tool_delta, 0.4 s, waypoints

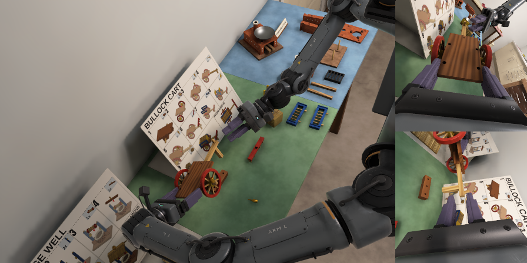R -20 1075 808, -83 31 -47, -45 -87 21, 24. L -160 1075 593, 56 37 75, 79 -50 -35, 84. Base. Camera 1234, -9 79 61, 99 12 0

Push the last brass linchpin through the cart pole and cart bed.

R502496499500500500500 L497503501500501500490 B452500500
